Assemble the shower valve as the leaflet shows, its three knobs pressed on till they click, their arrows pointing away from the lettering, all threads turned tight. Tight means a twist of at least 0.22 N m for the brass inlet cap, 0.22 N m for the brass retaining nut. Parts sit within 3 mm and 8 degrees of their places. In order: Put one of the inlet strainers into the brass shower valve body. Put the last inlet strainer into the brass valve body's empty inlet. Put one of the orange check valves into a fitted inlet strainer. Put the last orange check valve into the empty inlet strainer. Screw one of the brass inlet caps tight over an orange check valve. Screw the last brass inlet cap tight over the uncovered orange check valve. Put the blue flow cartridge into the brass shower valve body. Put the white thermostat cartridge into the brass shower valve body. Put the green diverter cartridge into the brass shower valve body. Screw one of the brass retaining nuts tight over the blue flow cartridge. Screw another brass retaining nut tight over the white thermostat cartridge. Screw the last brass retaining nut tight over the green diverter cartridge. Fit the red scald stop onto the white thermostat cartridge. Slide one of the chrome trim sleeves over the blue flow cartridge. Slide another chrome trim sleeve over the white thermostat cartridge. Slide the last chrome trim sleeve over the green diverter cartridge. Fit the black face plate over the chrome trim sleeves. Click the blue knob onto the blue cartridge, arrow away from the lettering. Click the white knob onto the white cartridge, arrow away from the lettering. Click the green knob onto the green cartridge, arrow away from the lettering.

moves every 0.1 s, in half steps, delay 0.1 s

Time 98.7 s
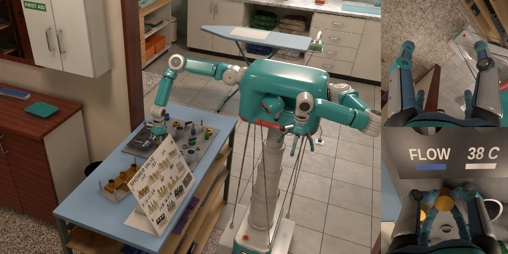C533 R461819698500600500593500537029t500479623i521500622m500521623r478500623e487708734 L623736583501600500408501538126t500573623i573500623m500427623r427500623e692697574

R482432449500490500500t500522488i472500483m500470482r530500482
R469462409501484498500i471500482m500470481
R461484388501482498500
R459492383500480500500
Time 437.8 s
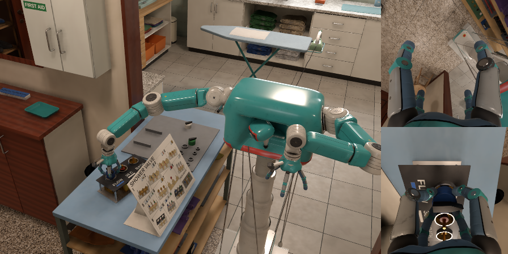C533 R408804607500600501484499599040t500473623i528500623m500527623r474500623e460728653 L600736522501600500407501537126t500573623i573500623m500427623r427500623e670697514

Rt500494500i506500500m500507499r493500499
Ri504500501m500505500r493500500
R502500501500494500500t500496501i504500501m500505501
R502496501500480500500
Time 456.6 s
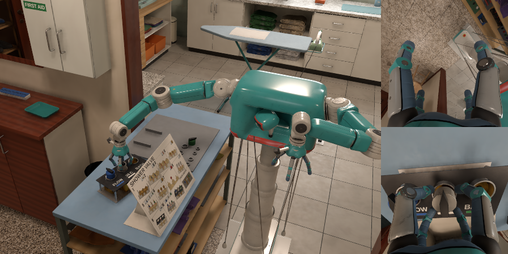C533 R420803624500600499600500504055t500466623i534500623m500534623r466500623e470729673 L610736544501600500407501537126t500573623i573500623m500427623r427500623e680697536

R499486502500562500500i501500500m500501500
R499486502500574500500
R502484501498580499500
R502484501498584499500
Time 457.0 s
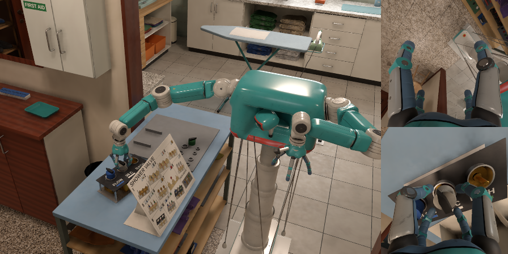C533 R420801624500600500591500458057t500465624i535500623m500535623r465500623e469728674 L610736544501600500407501537126t500573623i573500623m500427623r427500623e680697536

R501482503500584500500e496490501
R501482503501584498500e496488499
R500482500500584500500
R500484500500584500500
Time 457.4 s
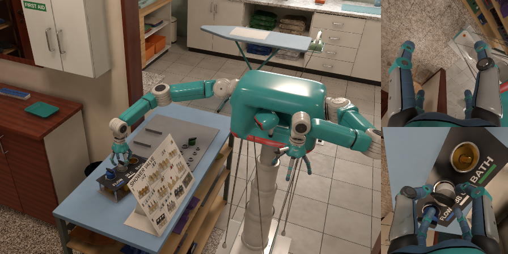C533 R420798624500600500555500417057t500465624i535500623m500535623r465500623e469727674 L610736544501600500407501537126t500573623i573500623m500427623r427500623e680697536

R501484503500584500500
R501484503500582500500
R499484502500580500500
R500486500500568500500
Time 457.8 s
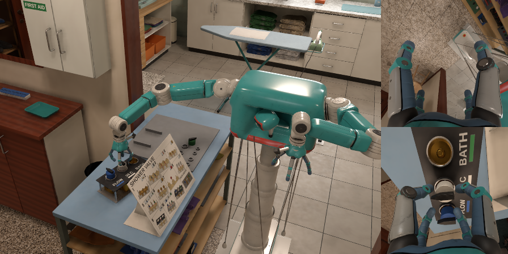C533 R420795624500600500488500401057t500465624i535500623m500535623r465500623e469725675 L610736544501600500407501537126t500573623i573500623m500427623r427500623e680697536

R500488500500550500500
R502492501500530500500
hold
hold
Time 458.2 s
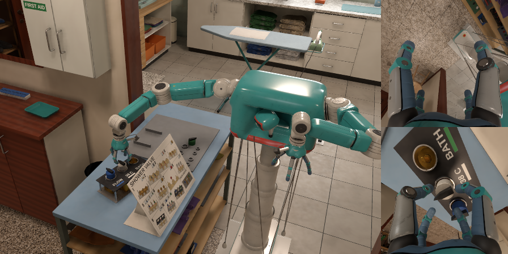C533 R420793624500600500457500410057t500465624i535500623m500535623r465500623e469725675 L610736544501600500407501537126t500573623i573500623m500427623r427500623e680697536

R499498502
hold
hold
B498500500
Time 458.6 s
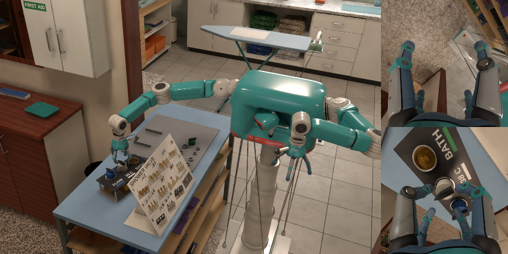C533 R420793624500600500458500409057t500465624i535500623m500535623r465500623e469725675 L610736544501600500407501537126t500573623i573500623m500427623r427500623e680697536

B490500500
B480500500
B469500500
B459500500
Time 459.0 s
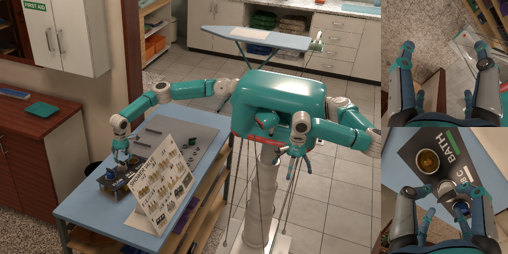C533 R422793629500600501458501409057t500465624i535500623m500535623r465500623e472725683 L612736549501600500407501537126t500573623i573500623m500427623r427500623e683697544

B451500500
B443500500
B437500500
B435500500
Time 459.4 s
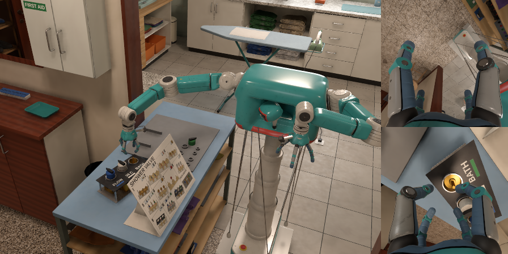C533 R431793650500600500458500409057t500465624i535500623m500535623r465500623e481725705 L620736570501600500407501537126t500573623i573500623m500427623r427500623e692697567

B433500500
B433500500
B436500500
B441500500
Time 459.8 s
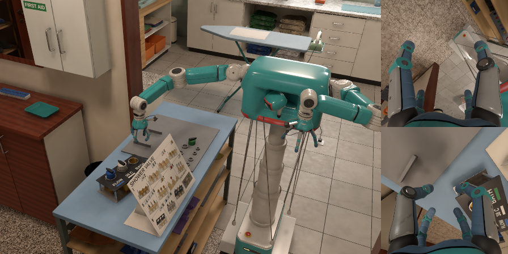C533 R440793674500600500458500409057t500465624i535500623m500535623r465500623e489725725 L630736594501600500407501537126t500573623i573500623m500427623r427500623e700697586

B447500500
B455500500
B465500500
B475500500
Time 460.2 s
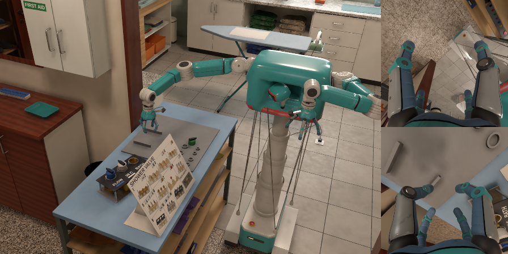C533 R450793697500600500458500409057t500465624i535500623m500535623r465500623e499725750 L639736618500600500407501537126t500573623i573500623m500427623r427500623e710697611

B486500500
hold
hold
hold
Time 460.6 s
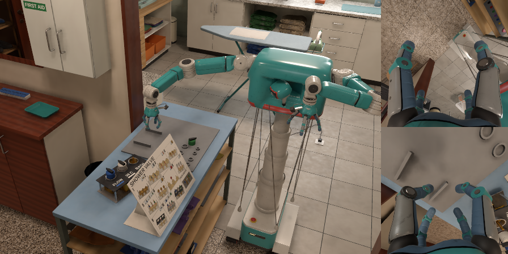C533 R451793701500600500458500409057t500465624i535500623m500535623r465500623e500725753 L641736622500600500407501537126t500573623i573500623m500427623r427500623e711697614

hold
hold
hold
hold
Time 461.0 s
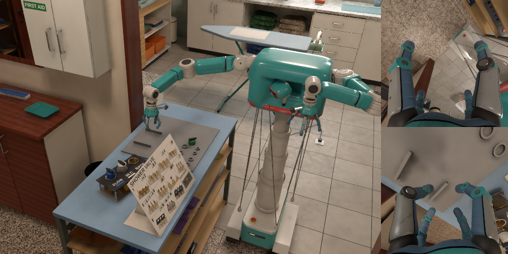C533 R451793702500600500458500409057t500465624i535500623m500535623r465500623e500725753 L641736622501600500407501537126t500573623i573500623m500427623r427500623e711697614

R520504504
R546514509
R575524516
R598532517
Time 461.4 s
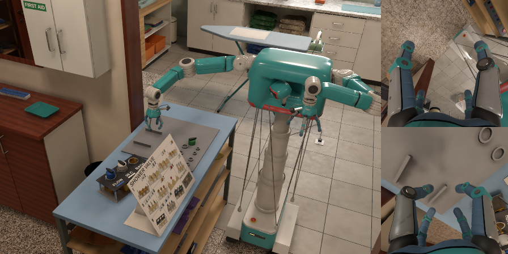C533 R456795702500600500458500409057t500465624i535500623m500535623r465500623e500724757 L641736622501600500407501537126t500573623i573500623m500427623r427500623e711697614

R611536520
R618538519
R618540519
R616540519
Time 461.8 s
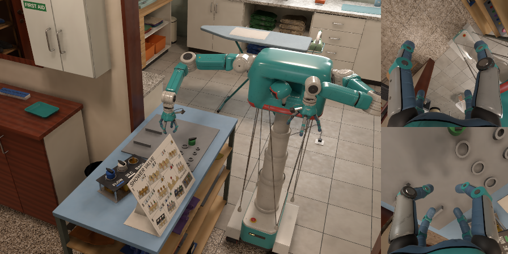C533 R482804706500600501457500409057t500465624i535500623m500535623r465500623e503720770 L641736622501600500407501537126t500573623i573500623m500427623r427500623e711697614

R613538520
R607536520
R582528514
R554518509
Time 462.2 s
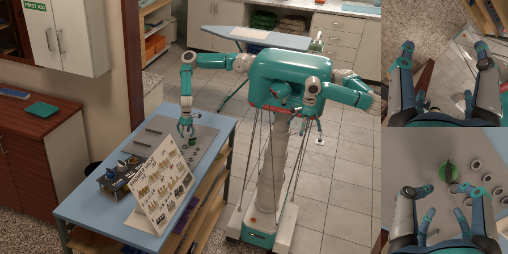C533 R503811710500600500457500409057t500465624i535500623m500535623r465500623e504721773 L641736622501600500407501537126t500573623i573500623m500427623r427500623e711697614

R526508504
R510500503
hold
hold
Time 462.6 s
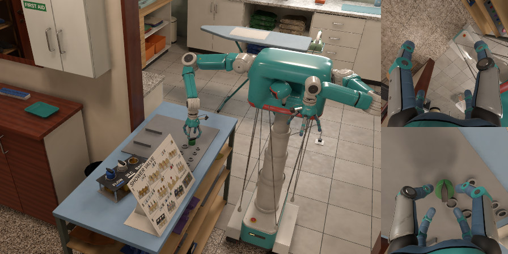C533 R511814711500600500457501410057t500465624i535500623m500535623r465500623e504724774 L641736622501600500407501537126t500573623i573500623m500427623r427500623e711697614

R499512502499500502500
R499528502
R499536502
R500536500
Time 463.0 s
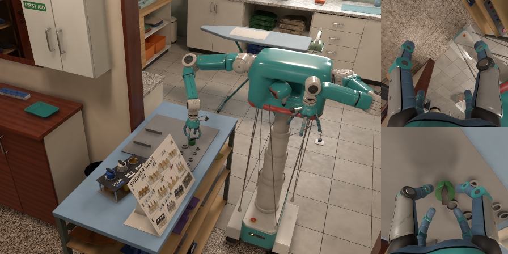C533 R511818712500600500457500410057t500465624i535500623m500535623r465500623e505728773 L641736622501600500407501537126t500573623i573500623m500427623r427500623e711697614

R500532500
R500524500
R500512500
hold
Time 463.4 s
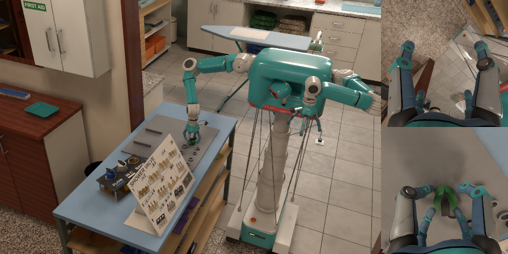C533 R510825711500600500457500410057t500465624i535500623m500535623r465500623e506733773 L641736622501600500407501537126t500573623i573500623m500427623r427500623e711697614

hold
Rt500505500i496500500m500496500r504500500
Rt500506500i495500500m500495500r505500500
Rt500506500i495500500m500495500r505500500
Rt500506500i495500500m500495500r505500500
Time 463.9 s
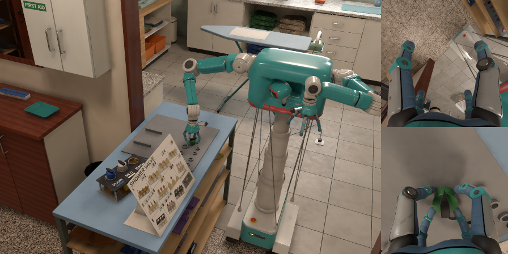C533 R510825711500600500457500410051t500469624i532500623m500532623r468500623e506733773 L641736622501600500407501537126t500573623i573500623m500427623r427500623e711697614

Rt500506500i495500500m500495500r505500500
Rt500506500i495500500m500495500r505500500
Rt500506500i495500500m500495500r505500500
Rt500501499i499500500m500499500r505500500
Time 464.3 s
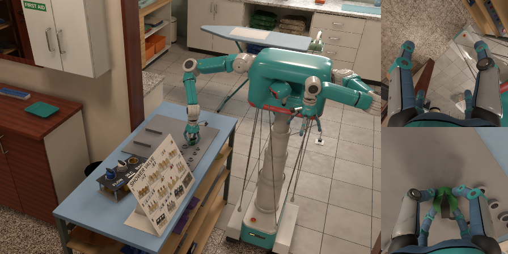C533 R510825711500600500457500410038t500475624i527500623m500527624r474500623e506733773 L641736622501600500407501537126t500573623i573500623m500427623r427500623e711697614

Rt500503498i497500499m500497499r502500499
Rt500512495i485500494m500485494r513500494
Rt500520491i474500487m500473487r524500488
Rt500524487i468500481m500467481r531500482
